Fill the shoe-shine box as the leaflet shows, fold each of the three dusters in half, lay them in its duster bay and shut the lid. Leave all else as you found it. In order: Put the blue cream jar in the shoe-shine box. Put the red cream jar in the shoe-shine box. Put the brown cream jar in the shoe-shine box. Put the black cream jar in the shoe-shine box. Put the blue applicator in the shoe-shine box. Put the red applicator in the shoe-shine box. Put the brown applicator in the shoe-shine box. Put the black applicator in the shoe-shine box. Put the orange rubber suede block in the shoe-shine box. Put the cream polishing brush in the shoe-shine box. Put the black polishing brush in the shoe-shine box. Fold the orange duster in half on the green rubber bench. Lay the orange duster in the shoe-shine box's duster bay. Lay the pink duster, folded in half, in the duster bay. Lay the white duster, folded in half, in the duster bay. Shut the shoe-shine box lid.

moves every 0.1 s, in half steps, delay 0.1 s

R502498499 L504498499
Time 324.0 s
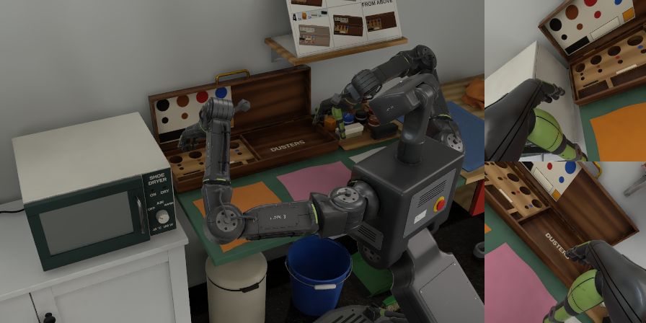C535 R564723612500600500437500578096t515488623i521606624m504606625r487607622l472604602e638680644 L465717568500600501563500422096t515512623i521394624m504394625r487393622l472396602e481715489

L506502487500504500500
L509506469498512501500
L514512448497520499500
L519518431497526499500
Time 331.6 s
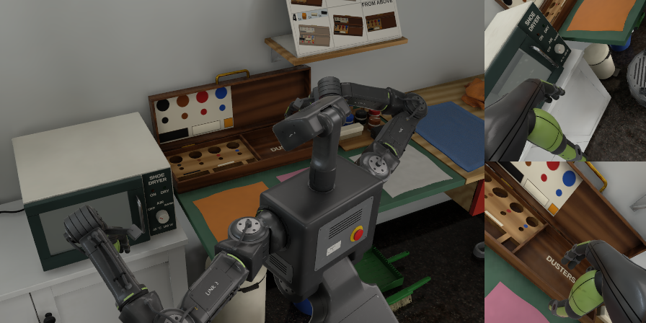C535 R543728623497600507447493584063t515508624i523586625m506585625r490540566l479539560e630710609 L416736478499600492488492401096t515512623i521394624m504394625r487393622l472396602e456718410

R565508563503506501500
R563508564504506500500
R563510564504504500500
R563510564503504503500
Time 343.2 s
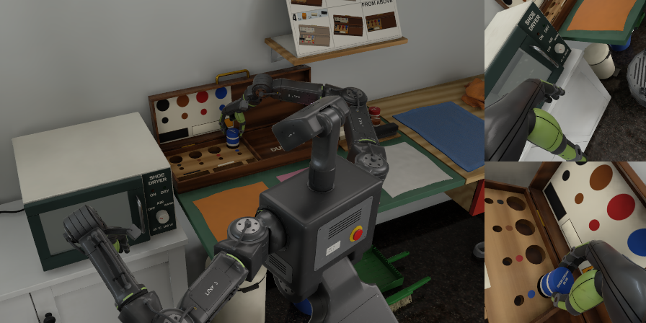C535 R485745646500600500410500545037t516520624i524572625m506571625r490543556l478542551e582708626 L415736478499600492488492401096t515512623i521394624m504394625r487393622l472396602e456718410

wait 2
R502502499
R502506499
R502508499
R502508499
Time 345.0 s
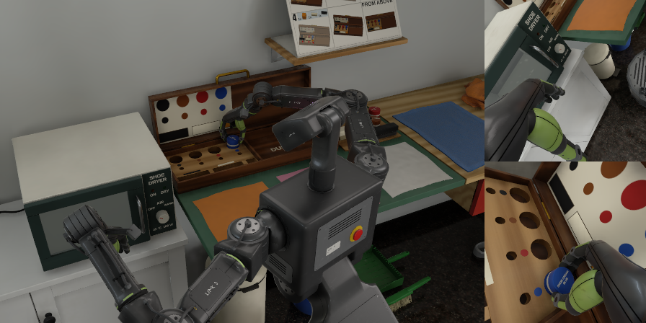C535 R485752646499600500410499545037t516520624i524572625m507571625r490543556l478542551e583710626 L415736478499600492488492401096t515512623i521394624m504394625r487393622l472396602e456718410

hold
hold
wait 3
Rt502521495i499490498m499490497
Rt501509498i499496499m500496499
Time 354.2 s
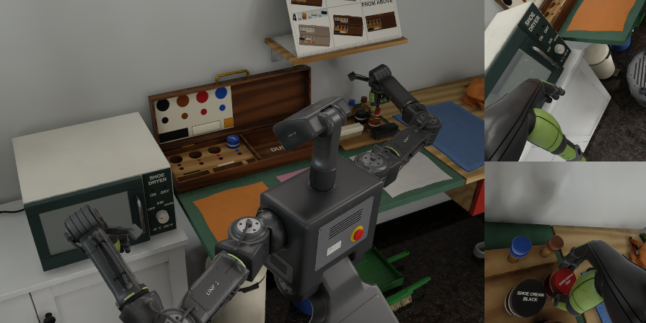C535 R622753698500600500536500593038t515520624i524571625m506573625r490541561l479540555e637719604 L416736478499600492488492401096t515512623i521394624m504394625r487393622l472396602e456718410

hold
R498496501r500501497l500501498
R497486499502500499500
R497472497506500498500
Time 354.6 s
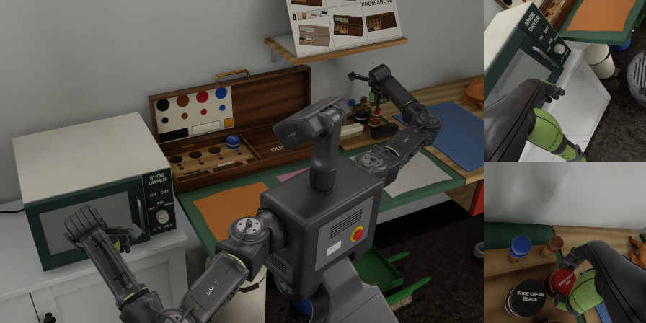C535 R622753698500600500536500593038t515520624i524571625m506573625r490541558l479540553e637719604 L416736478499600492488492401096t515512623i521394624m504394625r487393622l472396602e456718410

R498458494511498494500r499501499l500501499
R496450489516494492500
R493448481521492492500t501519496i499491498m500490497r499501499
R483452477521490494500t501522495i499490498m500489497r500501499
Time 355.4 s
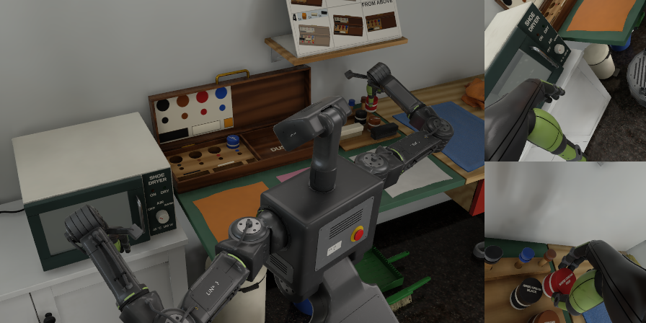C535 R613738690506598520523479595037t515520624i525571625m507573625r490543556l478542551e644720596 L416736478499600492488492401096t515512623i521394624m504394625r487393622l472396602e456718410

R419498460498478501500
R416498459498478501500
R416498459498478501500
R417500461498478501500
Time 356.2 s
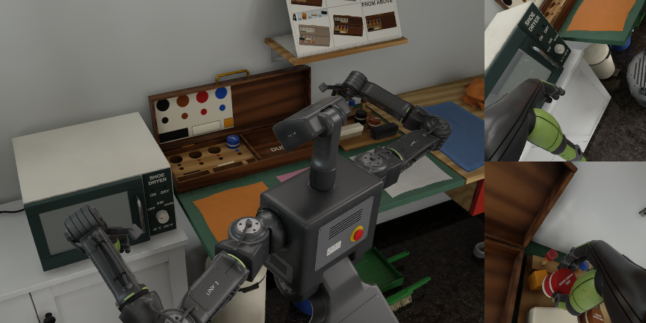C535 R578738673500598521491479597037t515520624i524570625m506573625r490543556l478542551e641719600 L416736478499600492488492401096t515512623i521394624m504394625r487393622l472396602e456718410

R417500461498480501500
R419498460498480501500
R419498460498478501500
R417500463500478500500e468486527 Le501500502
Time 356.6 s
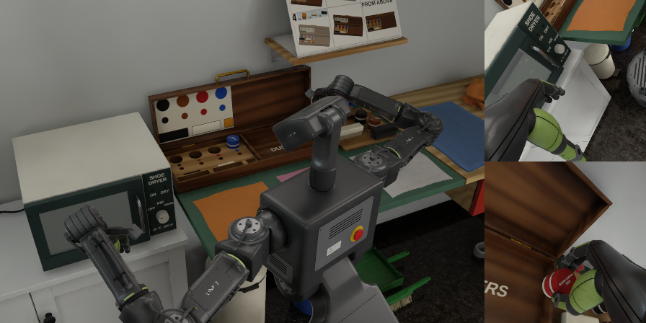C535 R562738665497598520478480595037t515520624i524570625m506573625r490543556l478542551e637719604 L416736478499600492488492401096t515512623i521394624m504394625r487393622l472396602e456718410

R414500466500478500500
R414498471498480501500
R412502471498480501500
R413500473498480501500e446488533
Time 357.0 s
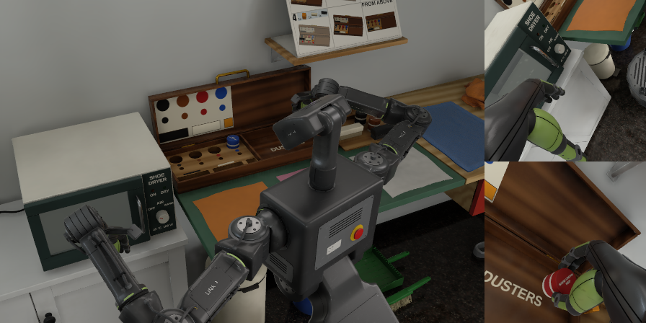C535 R544738657494598518463481591037t515520624i524570625m506573625r490543556l478542551e628716611 L416736478499600492488492401096t515512623i521394624m504394625r487393622l472396602e456718410

R413500473498478501500e444486532 Le503500501
R415498472497478499500e443488530
R415498472497480499500e436486529
R415500472498480501500
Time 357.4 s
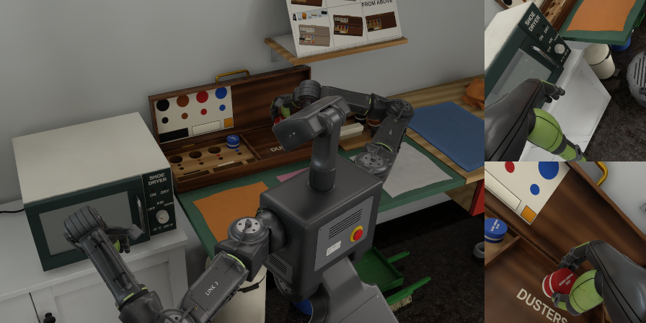C535 R525738651492598516449482584037t515520624i524570625m506573625r490543556l478542551e616714618 L416736478499600492488492401096t515512623i521394624m504394625r487393622l472396602e456718410

R415500472500480500500
R415498472500480500500
R415500474498478501500
R417500478497478499500
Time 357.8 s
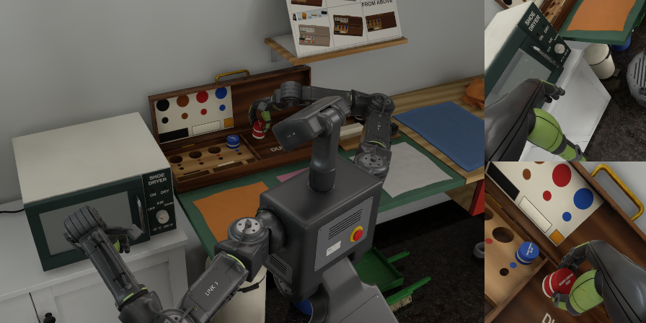C535 R506739645490599514437483576037t515520624i524570625m506573625r490543556l478542551e602712623 L415736478499600492488492401096t515512623i521394624m504394625r487393622l472396602e455718410

R421500483494476496500
R425500488493474492500
R427502494492472490500
R428502495492472490500
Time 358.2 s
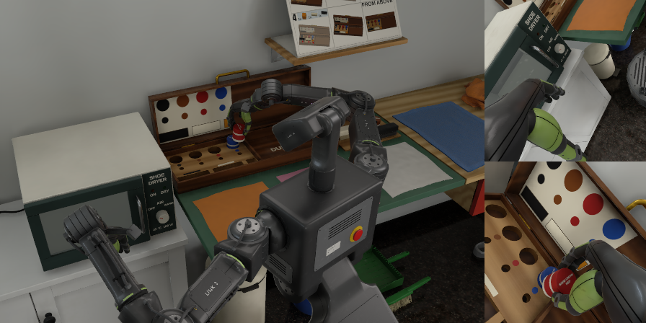C535 R487739641493600507422490562037t515520624i524570625m506573625r490543556l478542551e582710626 L415736478499600492488492401096t515512623i521394624m504394625r487393622l472396602e455719410

R430502497492472490500
R437504496495474491500
R452512497495480493500
R467518498497486497500
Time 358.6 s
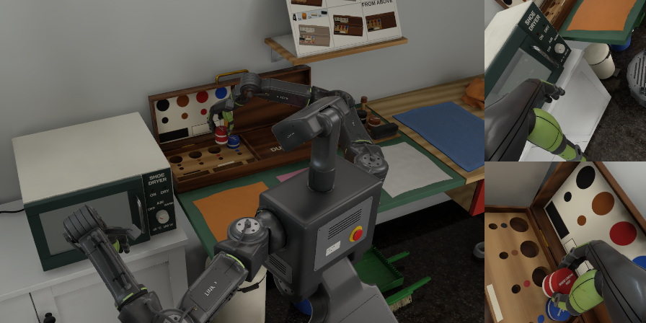C535 R474740640499600501412499547037t515520624i524570625m506573625r490543556l478542551e570710625 L415737478499600492488492401096t515512623i521394624m504394625r487393622l472396602e455719410

R485524499
R496528500
R500524500
R500514500
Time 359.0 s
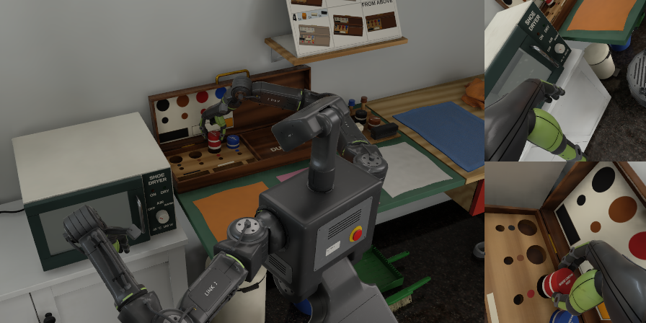C535 R469746639501600499409501541037t515520624i524570625m506573625r490543556l478542551e565712625 L415736478499600492488492401096t515512623i521394624m504394625r487393622l472396602e455719410

hold
hold
Ri498489497m501488496
hold
hold
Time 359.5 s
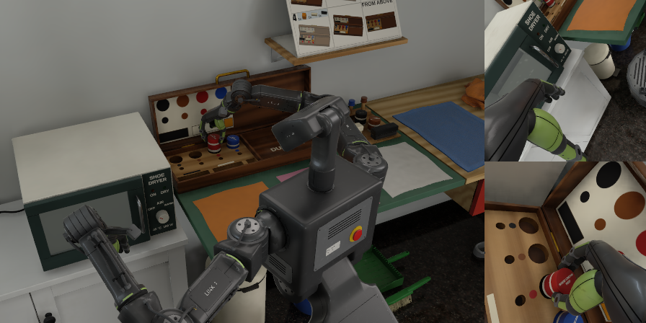C535 R468748639501600499409501541037t515520624i524570625m506572625r490543556l478542551e565714625 L415736478499600492488492401096t515512623i521394624m504394625r487393622l472396602e455718410

hold
R504496500
R506496500
hold
hold
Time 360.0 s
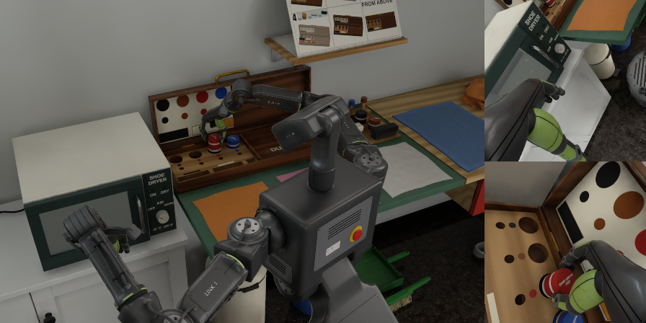C535 R469747639501600499409501541037t515520624i524570625m507572625r490543556l478542551e565713625 L415736478499600492488492401096t515512623i521394624m504394625r487393622l472396602e455718410

R503498501
hold
R502500499
R501502497
R499506496
R499508498
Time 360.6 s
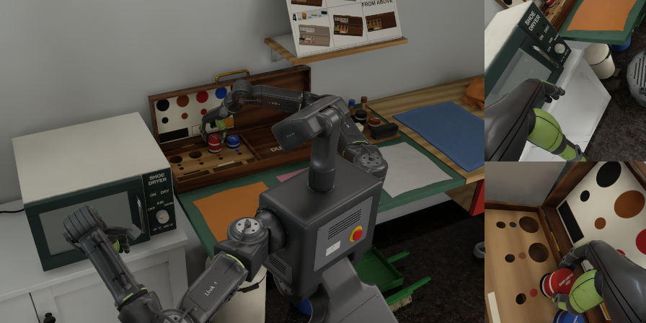C535 R469748639500600499409501542037t515520624i524570625m507572625r490543556l478542551e565714625 L415736478499600492488492401096t515512623i521394624m504394625r487393622l472396602e455718410

R502510499
R504508500
R504508499
R502508499
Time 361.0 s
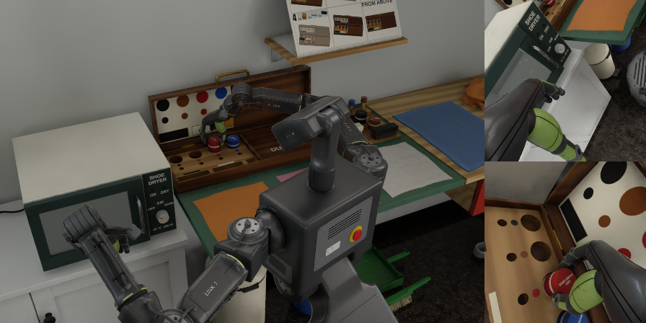C535 R469750639500600500409501541037t515520624i524570625m507572625r490543556l478542551e566715625 L415736478499600492488492401096t515512623i521394624m504394625r487393622l472396602e455719410

R503510501
R503510501
R502506499
R503506501499500498500
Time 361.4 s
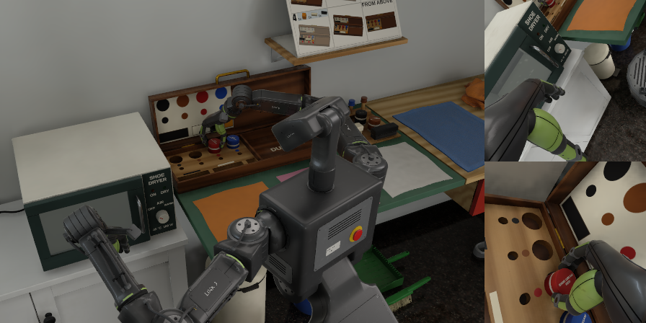C535 R469752639500600500409500541037t515520624i524570625m507572625r490543556l478542551e566716625 L415736478499600492488492401096t515512623i521394624m504394625r487393622l472396602e455718410

hold
hold
Rt501518496i499492498m499492498
Rt500506499i499497499m500497499
Rt500499500i500501500m500501500
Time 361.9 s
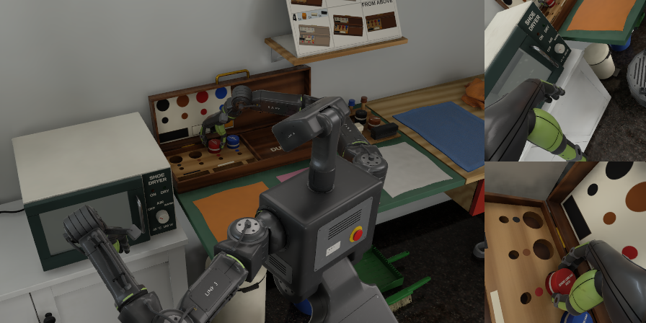C535 R469753639501600500409501541038t515519624i524570625m507572625r490543556l478542551e566716625 L415736478499600492488492401096t515512623i521394624m504394625r487393622l472396602e455718410

R501498502t500497500i500503500m500503500
Rt500496500i500505500m500506500
Ri500507501m500508501r500500503l500499501
Rt500499500i500505500m499508501r500499504l501498505
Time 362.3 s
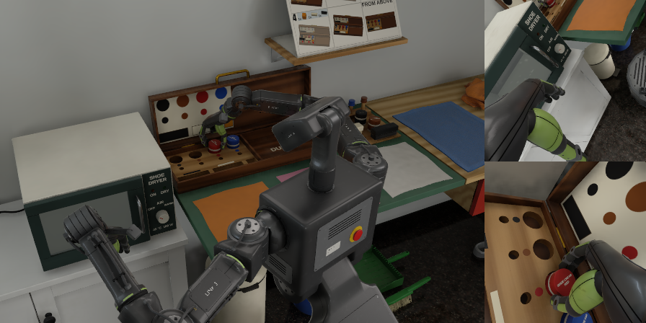C535 R469753639501600499409501541044t515515625i524574625m507573624r490543556l478542551e566716625 L415736478499600492488492401096t515512623i521394624m504394625r487393622l472396602e455719410

R501500502m499509501r500498507l500499504
Rt500501500m499510502r500499504l500499503
R501498504m499510502r500501503l500500502
Rm499511502r500500502
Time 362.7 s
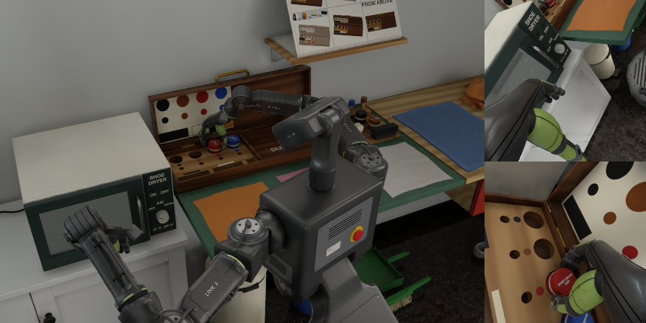C535 R469753638501600499409501541047t515515625i524578625m506575625r490542563l478540557e566716625 L415736478499600492488492401096t515512623i521394624m504394625r487393622l472396602e455718410

R500496504m499512502r500500502l501500502
hold
Rm499513501r500499501l500500502
Rr500499501
Rm500514501r500499501
Rl501499501
R498494505t500496500i500505500m499519501
R498486505m499520501
R498476505501500504500m499521500
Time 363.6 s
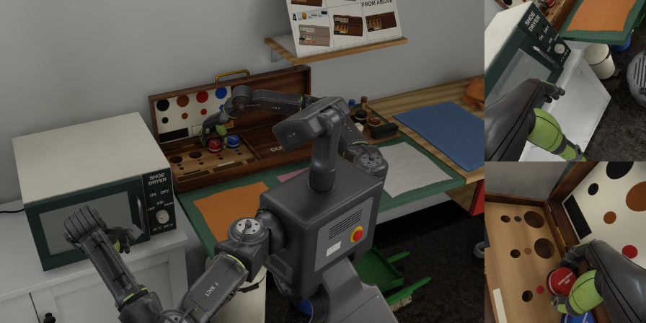C535 R469752638502600499409502541049t515514625i524579625m506577625r490540566l479539560e566716625 L416736478499600492488492401096t515512623i521394624m504394625r487393622l472396602e455719410

R501464508503504507500m499521500
R510464505504506505500m500507500
R527468503505514507500m500495501
R542476499506522511500m501487500
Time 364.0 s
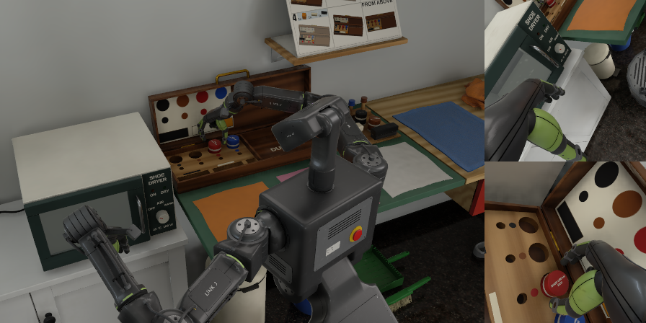C535 R470746639498600501410498544064t515511625i524583625m506597625r490540566l479539560e569713625 L415737478499600492488492401096t515512623i521394624m504394625r487393622l472396602e455718410

R551482498506526511500m500488500
R553484499508526510500
R553486499508528510500m500497500
R554486501506528511500
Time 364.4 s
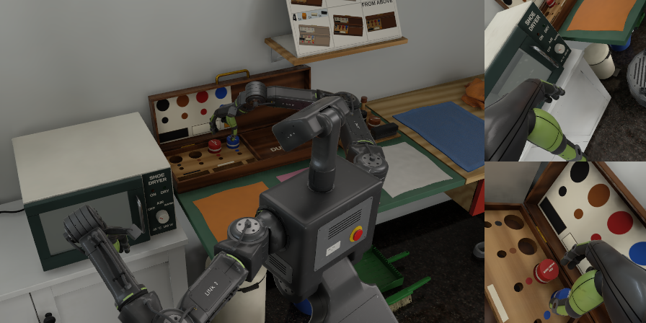C535 R479742639492599507420490558058t515511624i524583625m506584626r490540566l479539560e578712626 L415736478499600492488492401096t515512623i521394624m504394625r487393622l472396602e455718411

R560488505505528507500
R566490511504526505500e550492496
R575494518503522503500e557494493
R581498523500520500500
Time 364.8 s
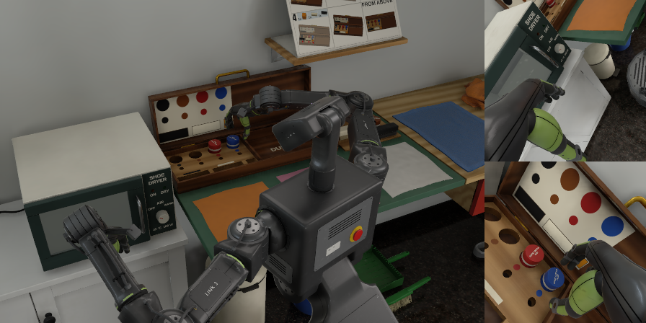C535 R493740641488598514436481574057t515511625i524583625m506583625r490540566l479539560e592711625 L415736478499600492488492401096t515512623i521394624m504394625r487393622l472396602e456718410

R585500526499520498500
R585498528500520500500
R585498528500520500500
R587498527499520498500
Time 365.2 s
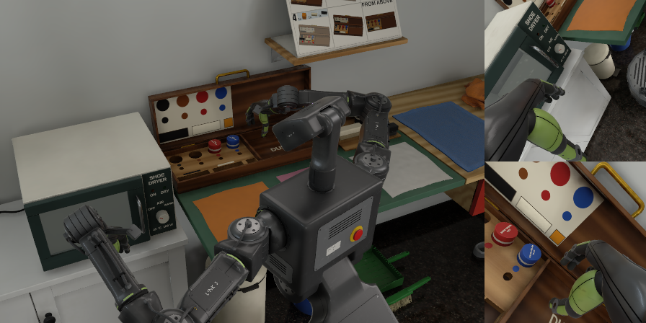C535 R509740645490598516446481582057t515511625i524583625m506583625r490540566l479539560e603712623 L415736478499600492488492401096t515512623i521394624m504394625r487393622l472396602e456718410

R587498527499518498500
R585500528500518500500
R585500528500520500500
R585500528499520498500
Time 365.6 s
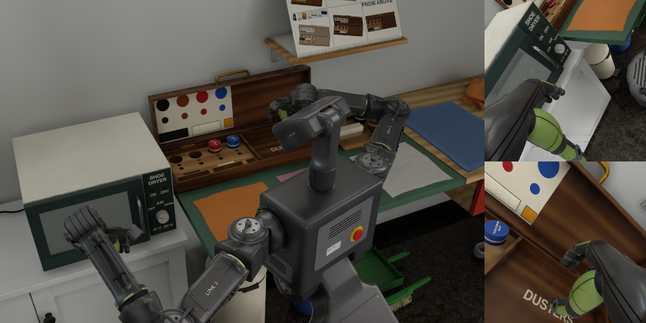C535 R528740651492598517458481589057t515511625i524583625m506583625r490540566l479539560e617714618 L416736478499600492488492401096t515512623i521394624m504394625r487393622l472396602e456718410

R585500528499520498500
R585500528500520500500
R585500528500520500500
R585500528499518498500
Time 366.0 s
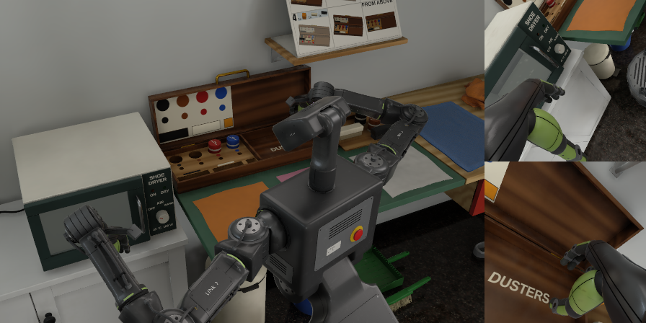C535 R549740657495598518474481595057t515511625i524583625m506583625r490540566l479539560e632717609 L416736478499600492488492401096t515512623i521394624m504394625r487393622l472396602e456718410

R583500526497518499500
R583500526498518501500
R585500526500518500500
R587502527499518498500
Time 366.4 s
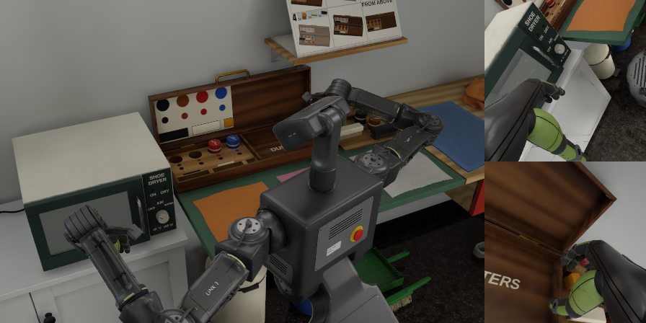C535 R565740661497598518485482597057t515511625i524583625m506583625r490540566l479539560e638719602 L416736478499600492488492401096t515512623i521394624m504394625r487393622l472396602e456718410

R585502528497518499500
R585502526497516499500
R585500526499516498500
R585500526500518500500e520512473 Le499500498
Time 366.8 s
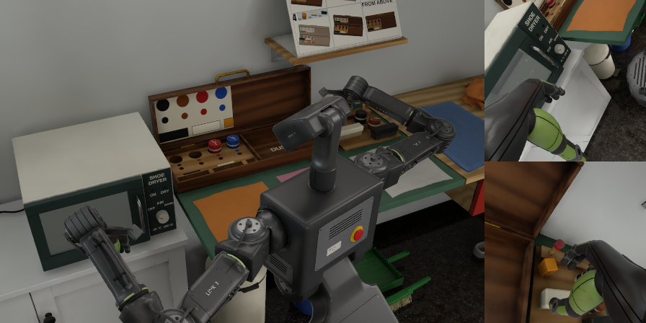C535 R583740667500599517498483599057t515511625i524583625m506583625r490540566l479539560e645720594 L416736478499600492488492401096t515512623i521394624m504394625r487393622l472396602e456718410

R583502526500518500500e516512475
R583502526497518499500e513510478
R583502526497518499500e511504483
R581502527497516499500e509506484
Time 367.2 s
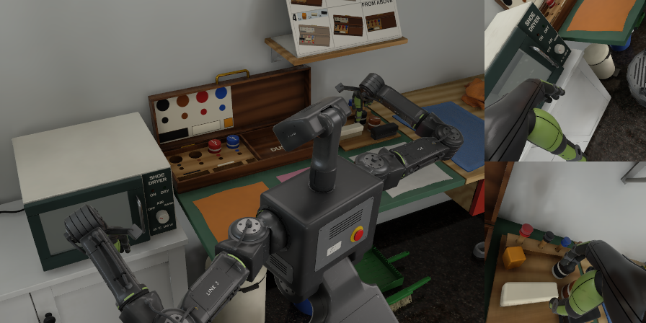C535 R604741672502599515512485598057t515511625i524583625m506583625r490540566l479539560e650722588 L416736478499600492488492401096t515512623i521394624m504394625r487393622l472396602e456718410

R568510526496512500500
R548518525492510501500
R527526522487506501500
R511530517487500501500
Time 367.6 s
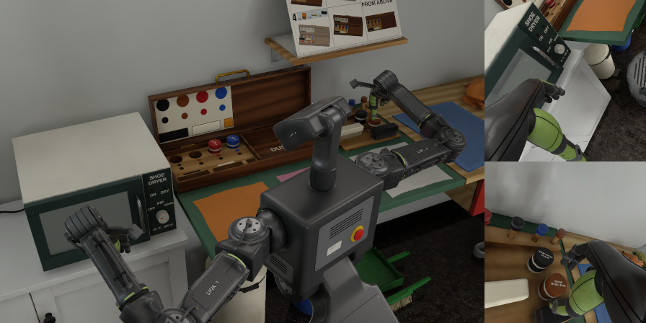C535 R617743677502599511520488597057t515511625i524583625m506583625r490540566l479539560e650723587 L416736478499600492488492401096t515512623i521394624m504394625r487393622l472396602e456718410

R504530509488498502500
R500526504491500504500
R499520503493500503500
R499514503494498500500
